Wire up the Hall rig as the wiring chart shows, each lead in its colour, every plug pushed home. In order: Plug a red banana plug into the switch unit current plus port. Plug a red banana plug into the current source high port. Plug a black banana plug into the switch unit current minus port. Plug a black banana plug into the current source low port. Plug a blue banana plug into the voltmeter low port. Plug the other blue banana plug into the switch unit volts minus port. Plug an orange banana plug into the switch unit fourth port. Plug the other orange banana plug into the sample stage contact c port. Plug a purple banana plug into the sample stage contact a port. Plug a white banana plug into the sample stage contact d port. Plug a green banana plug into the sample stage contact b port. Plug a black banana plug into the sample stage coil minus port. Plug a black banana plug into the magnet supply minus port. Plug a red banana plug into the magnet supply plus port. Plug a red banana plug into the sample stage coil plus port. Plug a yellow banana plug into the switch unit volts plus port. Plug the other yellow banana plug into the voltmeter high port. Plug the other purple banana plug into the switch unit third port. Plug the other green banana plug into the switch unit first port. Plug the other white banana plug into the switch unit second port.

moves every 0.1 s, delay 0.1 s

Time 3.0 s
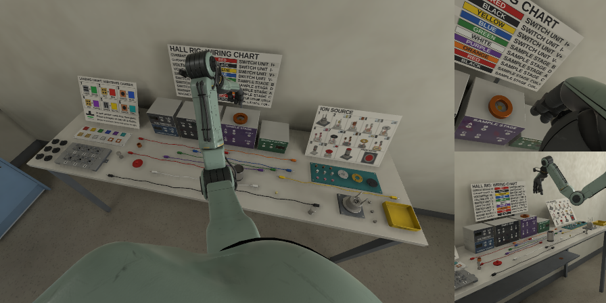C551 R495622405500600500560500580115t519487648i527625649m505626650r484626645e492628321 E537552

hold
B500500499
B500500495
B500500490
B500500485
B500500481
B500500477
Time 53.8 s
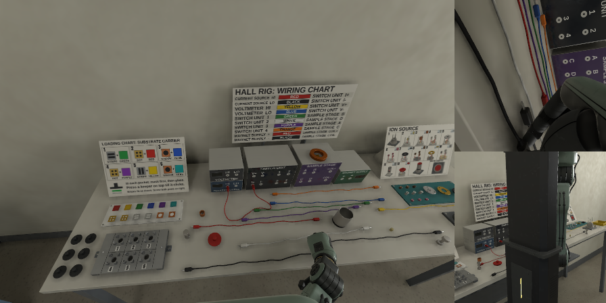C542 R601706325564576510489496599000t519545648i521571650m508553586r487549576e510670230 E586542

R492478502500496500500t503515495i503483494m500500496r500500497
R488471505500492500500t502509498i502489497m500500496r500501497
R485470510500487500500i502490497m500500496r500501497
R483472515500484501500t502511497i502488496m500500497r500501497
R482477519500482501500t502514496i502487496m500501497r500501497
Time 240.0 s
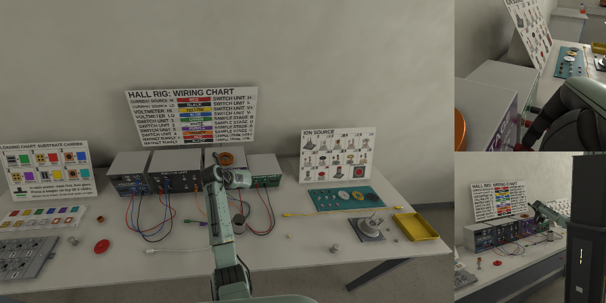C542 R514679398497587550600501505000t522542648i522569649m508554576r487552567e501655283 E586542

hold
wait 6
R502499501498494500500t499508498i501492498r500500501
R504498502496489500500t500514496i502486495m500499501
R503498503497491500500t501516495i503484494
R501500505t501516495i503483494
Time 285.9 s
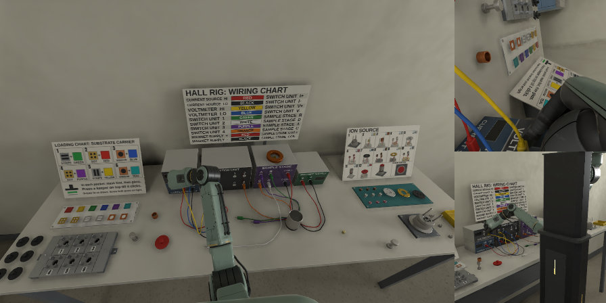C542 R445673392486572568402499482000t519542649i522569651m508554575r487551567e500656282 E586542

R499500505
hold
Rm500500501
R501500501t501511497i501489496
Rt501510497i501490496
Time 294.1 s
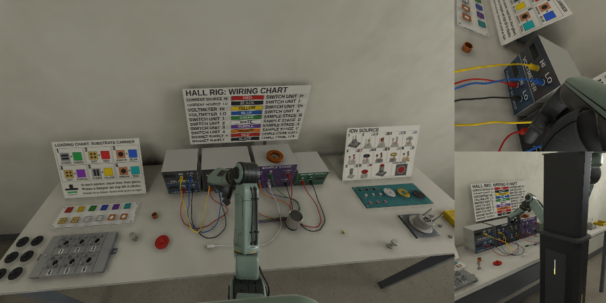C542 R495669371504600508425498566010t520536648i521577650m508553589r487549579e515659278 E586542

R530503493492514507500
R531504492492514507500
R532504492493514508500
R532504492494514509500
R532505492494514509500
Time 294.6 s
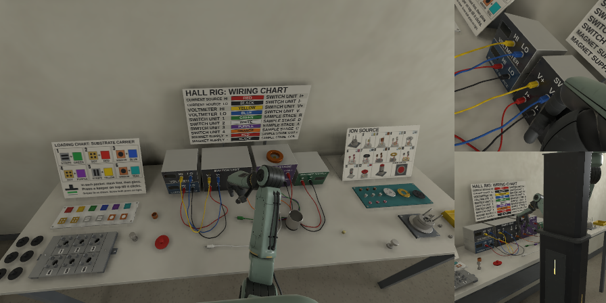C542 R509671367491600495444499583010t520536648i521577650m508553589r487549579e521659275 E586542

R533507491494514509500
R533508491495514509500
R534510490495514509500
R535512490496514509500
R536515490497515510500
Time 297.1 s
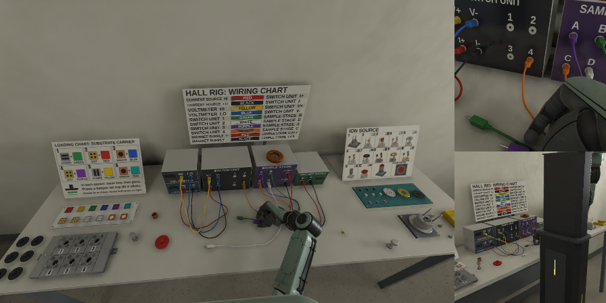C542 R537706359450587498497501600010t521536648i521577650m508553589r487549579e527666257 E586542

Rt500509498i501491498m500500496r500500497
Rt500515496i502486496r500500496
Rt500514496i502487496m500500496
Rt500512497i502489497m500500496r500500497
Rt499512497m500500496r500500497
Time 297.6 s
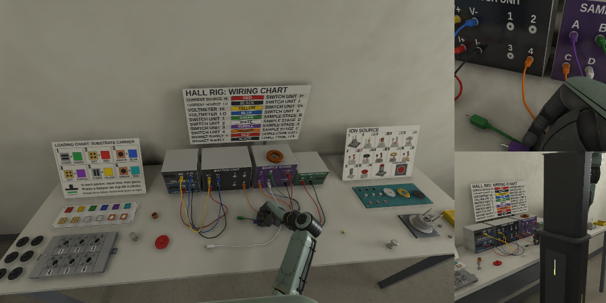C542 R537706359450587498497501600000t522542647i522570648m508553585r487549576e527666256 E586542

R501500500i502489496m500500496r500500497
R505498500t500513496i502488496m500500496r500501497
R510496500t500514496i502487496m500500496r500501497
R515496501t500508498i501492498m500500497r500501497
R516496501t499503499i500497499m500501497r500501497
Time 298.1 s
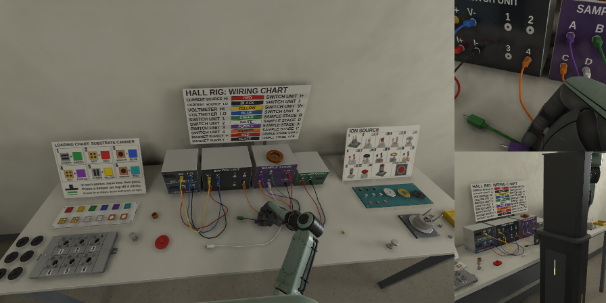C542 R540705358450587498497501600000t521543648i522570649m508553578r487550570e529665258 E586542

R511493501
R505487503500501500500r500501498
R502478508500504500500t500506499i500495499r500501499
R499471515500507500500
R495467525500511500500i501494498
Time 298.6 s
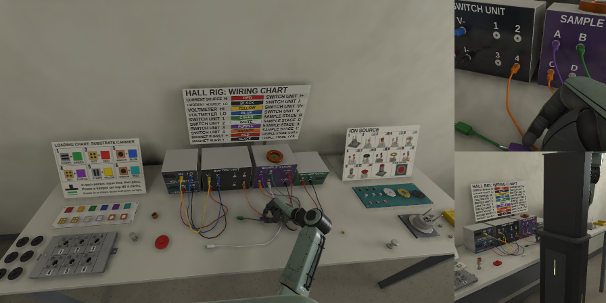C542 R544699361450587499500501600001t520542648i522571649m508554576r487551567e531664260 E586542

R492467532500515500500t501508498i502491498
R490471532500517500500t501510497i502490497
R490476529500518500500t501511496i501488496
R490481524500519500500t501513495i501487495
R492484520501519499500t501515495i502485495
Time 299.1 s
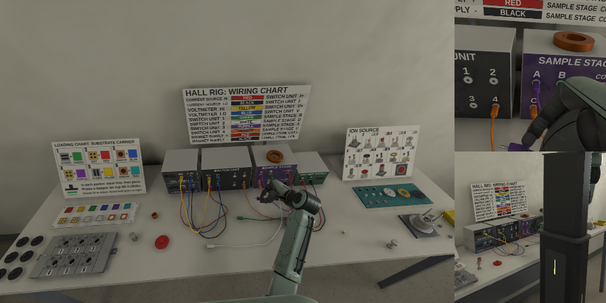C542 R541683377451587512528502596000t520543648i522570650m508554576r487551567e529663266 E586542

R493488515501518499500
R494490512500518500500
R495493508500519500500t502514495
R495494505501519500500
R495496503501518500500
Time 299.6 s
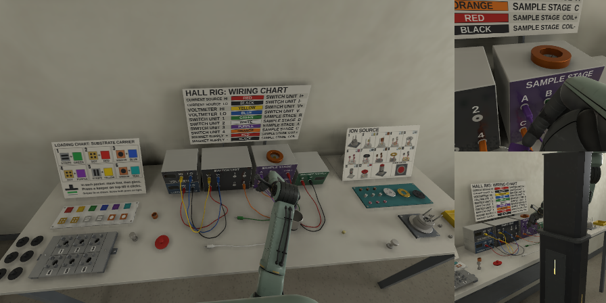C542 R537676385459587529560502580000t520543648i521570650m508554575r487551567e523663267 E586542

R494497501500518499500
R493499499499518499500
R492499498500518500500
R490500496500518500500
R487502495500518500500
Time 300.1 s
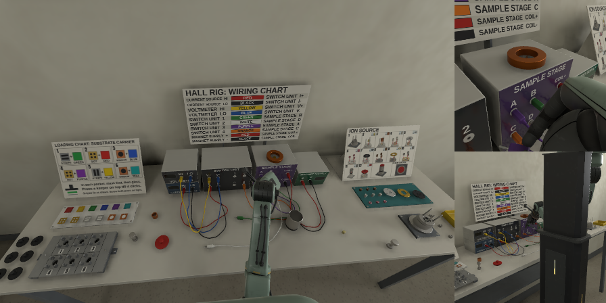C542 R534675386473586543586501552000t520543648i521570650m508554575r487551567e515664265 E586542

R482503494500518500500
R477505494499519500500
R468510495499519500500
R462516496499517500500
R463526500499514500500
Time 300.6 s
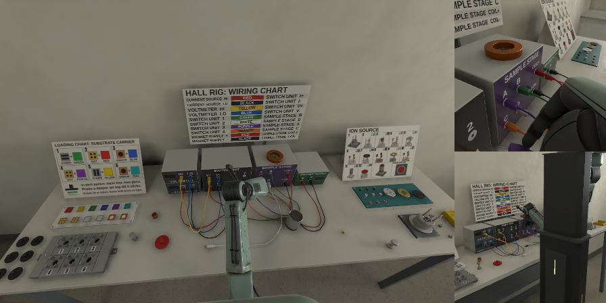C542 R522678383490586549598501519000t520543648i521570650m508554575r487551567e506663267 E586542

R468534506499511500500
R479536513499506500500
R489530519500503500500
R495520519
R498509515
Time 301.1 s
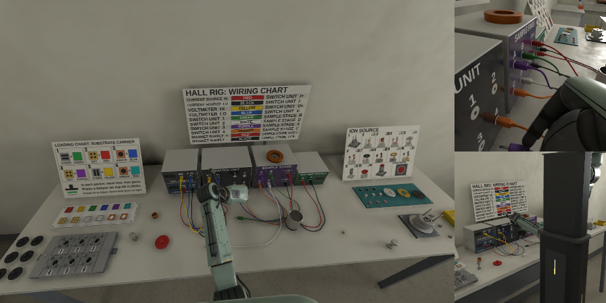C542 R510694389498587550600500504000t520543648i521570650m508554575r487551567e501661273 E586542

R500502508
hold
R501500499t502509498i502491497
Rt501504499i501495498
hold
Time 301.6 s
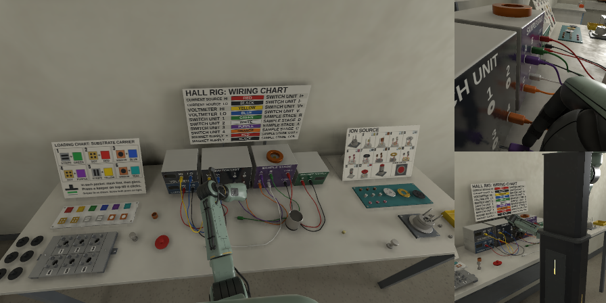C542 R510696393497587550600501504000t520543648i522570650m508554575r487551567e501659276 E586542

hold
R500500501t501506498
R501500501
R502500502
R502500502
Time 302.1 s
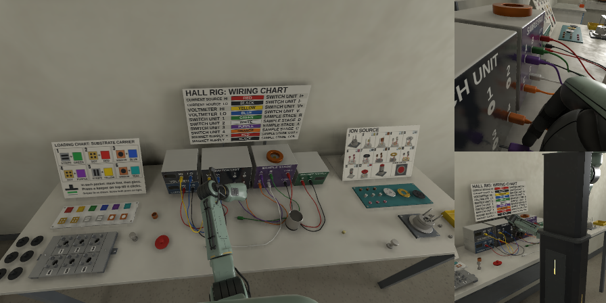C542 R510696393497587550600501504000t520543648i522570649m508554576r487551567e501659276 E586542

R500500503
R499499504
R499499505
R500500505
R500500503
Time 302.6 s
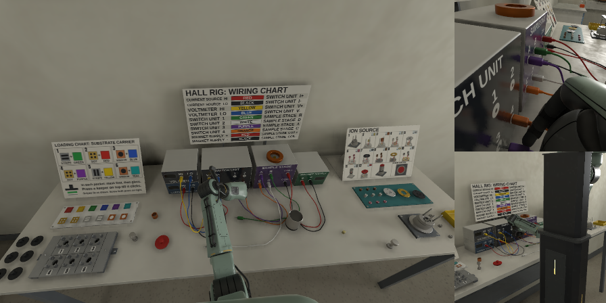C542 R510696395497587550600501504000t520543648i522570649m508554576r487551567e501658278 E586542

hold
Rt502507499i501493498
Rt502506499i501494498
R500500500500501500500t502508498i501492498m500500501
R498500500500505500500t502514495i502486495r500500501
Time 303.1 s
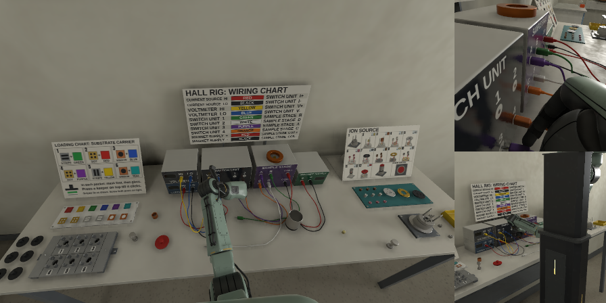C542 R510696396497587550600501504000t520543648i522570649m508554576r487551567e500658279 E586542

R496500501500508500500t503516495i503484495
R497500503500506500500t503517494i503482493
R499500505t503520493i503479492
R499501506t504523491i504475489r500500499
R499501506t505527488i506472487m500500499
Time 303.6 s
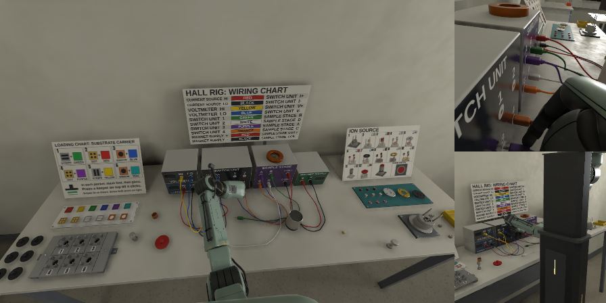C542 R509696397501586550600501496000t520544648i521570649m508554576r487551568e499655282 E586542

R498500507t506530486i506469485
R498500507t507533485i507466483
R498501508
R498501508
R498501507
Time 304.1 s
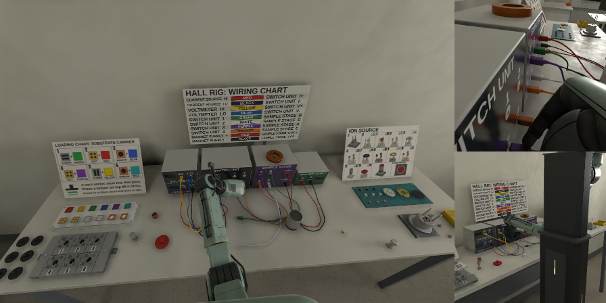C542 R509696399502587550600501495000t519545647i522570649m508554575r487551567e498654285 E586542

R498501507
hold
R498501507
hold
hold
R499501503t504517494i503481493
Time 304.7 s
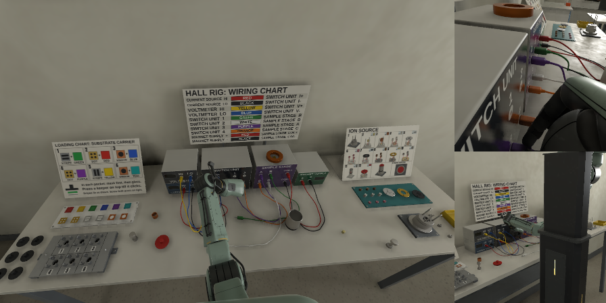C542 R509696400502587550600501495000t518545647i521570649m508554575r487551567e498654286 E586542

R500500500500500500500t501500500i500499500
Rt500499500i500501500
R500499500
R500489495t500500499
R501478490t500499500i500500499
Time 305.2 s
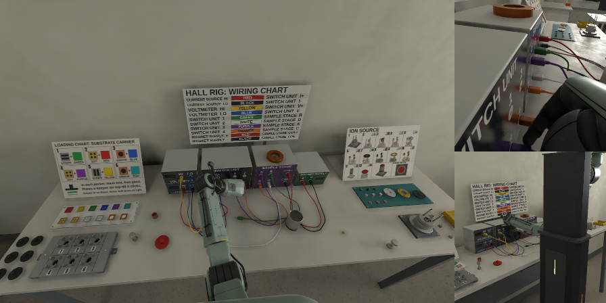C542 R509694398502587550600501495000t518543647i521572650m508554575r487551567e498654284 E586542

R502469483500498500500t500495500i499504500m500500502r500499502
R504466479500495500500t500494501r500498506
R506473479500491500500t501495501m500500506r500499506
R508484481500488500500t501497501m500497507r500499507
R510493483500485500500m500499509r500499506
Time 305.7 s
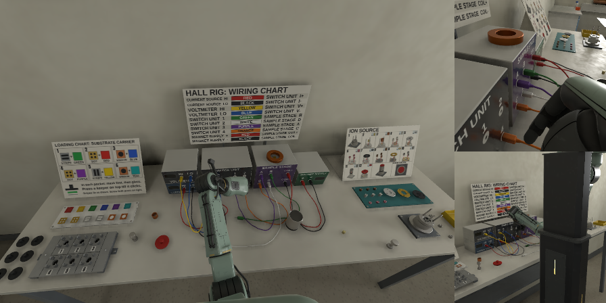C542 R511680388495587550600501508008t519537648i521576650m508552581r487549574e502660274 E586542

R510499484500483500500i500501500r500499505
R510502485500482500500t500499500m500502504
R509502486500482500500m500500503
R509502488500482500500r500500501
R509503489500482500500
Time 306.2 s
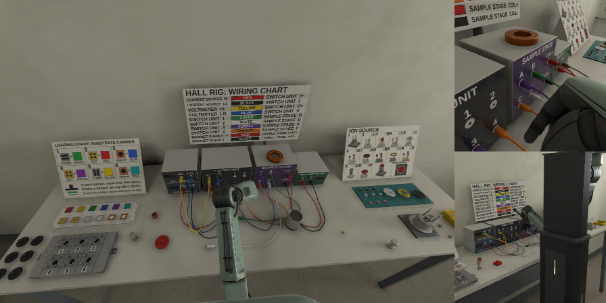C542 R515680380481587546593501537010t519536648i521577650m508552589r487548579e507665262 E586542

R509503489500482500500
R508503488501482501500
R508502488501482501500
R508502489500482500500
R508502489500482500500
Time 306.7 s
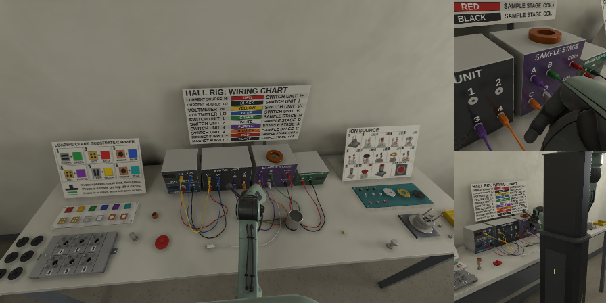C542 R519681374466587536574501567010t519535648i521577650m508552589r487548580e512668252 E586542

R508503489500482500500
R508502489500482500500
R508502489500482500500
R509502488500482501500
R509502488500482501500
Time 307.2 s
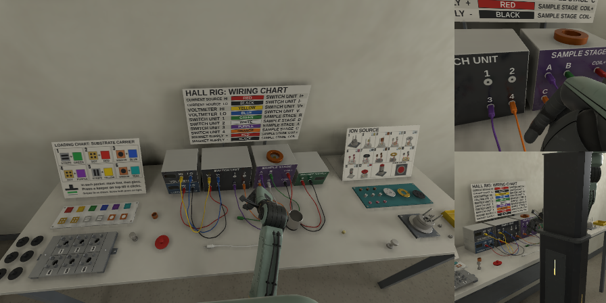C542 R523683367456587523547501588010t519535648i521577650m508552589r487548580e516668249 E586542

R508504488500482500500
R508506488500483500500
R508511489500484500500
R507517491500487500500
R504523494499492500500
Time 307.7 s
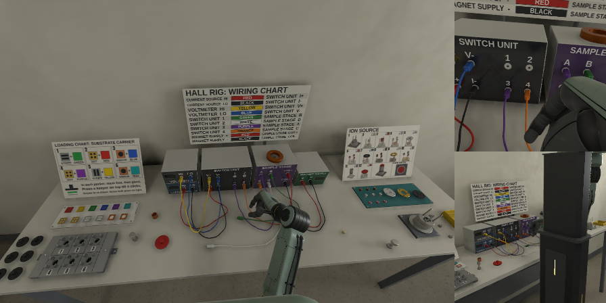C542 R527687360451587508517500599010t519535648i521577650m508552589r487548580e520668251 E586542

R502523497499496500500
R500515498
R500505499
R500500500500500500500
hold
R499501501
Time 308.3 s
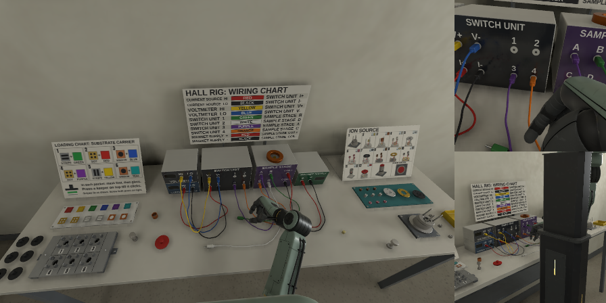C542 R527694359450586504511501599010t519535648i521577650m508552589r487548580e521668250 E586542

R492504504
R484509508
R479514509500501500500
R480518509
R485518506
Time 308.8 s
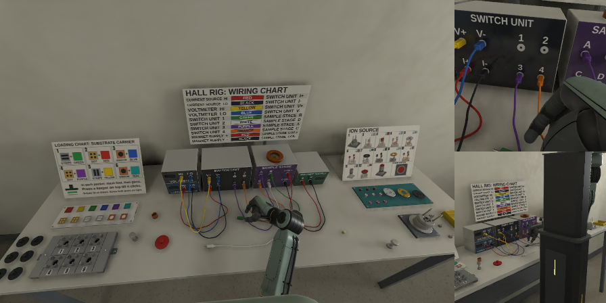C542 R522698361450586504511502599010t519535648i521577650m508552589r487548580e519668250 E586542

R491515503
R496512500
R498509499
R499505500i500499500
hold
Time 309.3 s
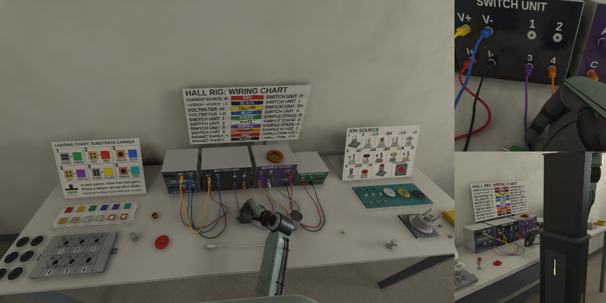C542 R517705363450586505512501599010t519535648i521577650m508552589r487548580e518668249 E586542

hold
Rt500503500i500498500
Rt500504500i500496500
Rt500504500
Rt500504500i500496500
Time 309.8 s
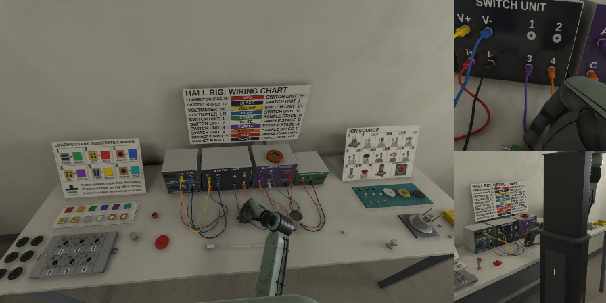C542 R517705364450586506512501599007t520538649i521576650m508552589r487548580e518668250 E586542

Rt500502499i500497499
Rt500507498i501491498m500500498r500500498
Rt501513496i502485495m500499496r500500496
Rt501516495i503482494
Rm500500496r500500496
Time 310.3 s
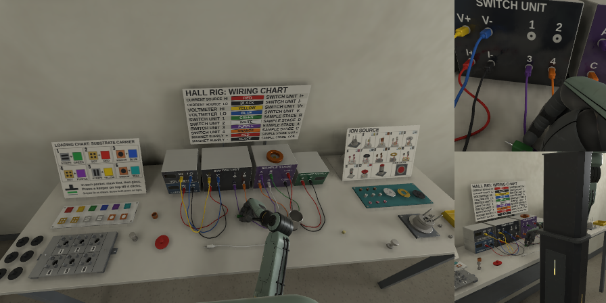C542 R517705364450586506512500599000t520545647i521572650m508551586r487548576e518668249 E586542

R500503497m500500496r500500497
R501500497m500500496r500500497
R502494498499500499500m500500496r500501497
R503484500499502499500m500500496r500501497
R503473503500505500500
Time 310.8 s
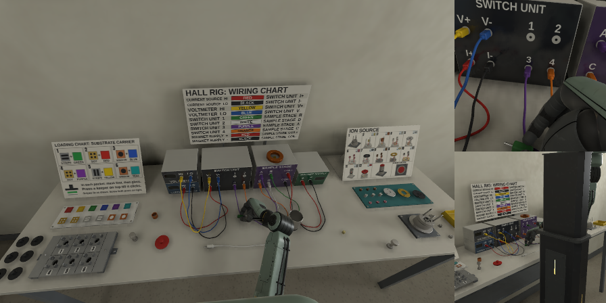C542 R518704363451587505513501599000t519545647i522572650m508552580r487549572e518668249 E586542

R501466508500510501500i502484495m500501497r500501497
R498465512500514500500
R495468514500517500500
R493473515500518500500m500502499r500502499
R492477514500518500500
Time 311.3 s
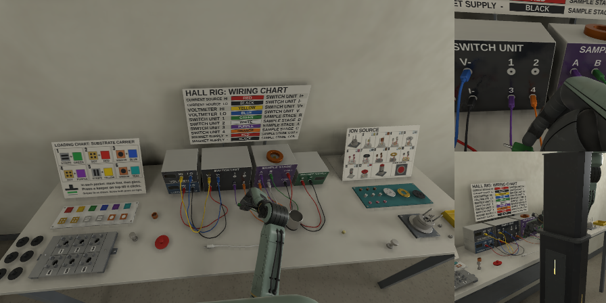C542 R517685370454587519540501592000t518544647i521571650m509553576r487551568e516668252 E586542

R492481513500518500500
R492484512500518500500
R492485512500518500500
R492485512500518500500
R492487511500518500500
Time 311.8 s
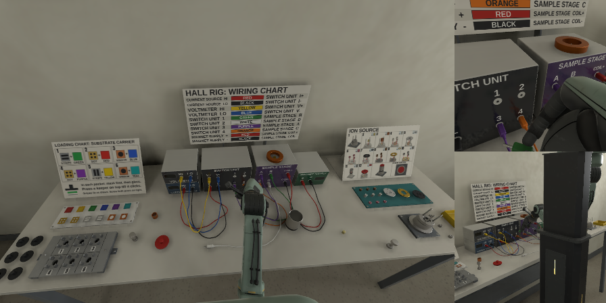C542 R513677377461586532566501575000t518544647i521571650m509554576r487552568e514667256 E586542

R492489510500517500500
R493489509500517499500
R494491508500518499500
R494492508500518500500
R494493506499518500500
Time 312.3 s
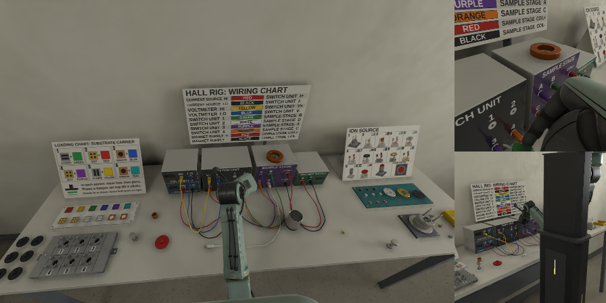C542 R510671383475586544587501549000t518544647i521571650m509554576r487552568e508665264 E586542

R496495504499518500500
R498498502500518500500
R500501500500518500500
R501506500500516500500
R502512502499513500500
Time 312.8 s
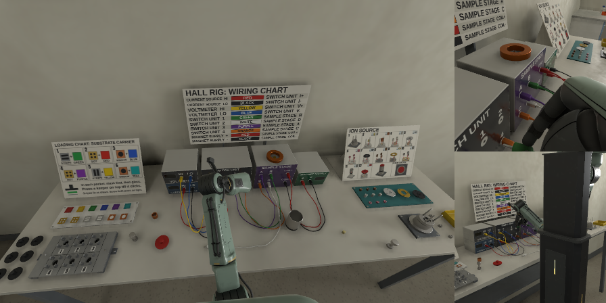C542 R510670385492586550599502513000t518544647i521571650m509554576r487552568e502661273 E586542

R502517508499509499500
R500519518500505499500
R499516522500502500500
R499509518
R499503511
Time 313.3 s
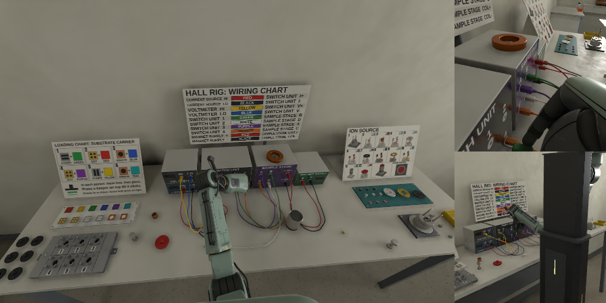C542 R510678392497587550600501504000t518544647i521571650m509554576r487552568e500658278 E586542

R500500504
R500499501
hold
hold
R500501500
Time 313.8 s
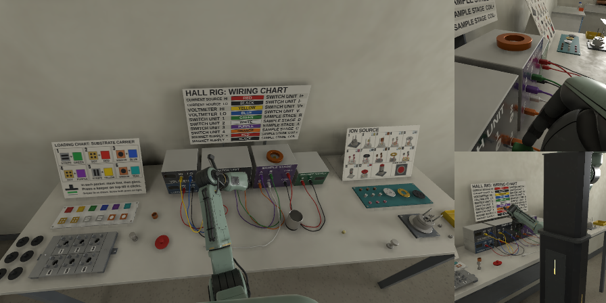C542 R510678394497587550600501504000t518544647i521571650m509554576r487552568e500656281 E586542

R500501501
R500501501
R499501501
R499501503
R500500504
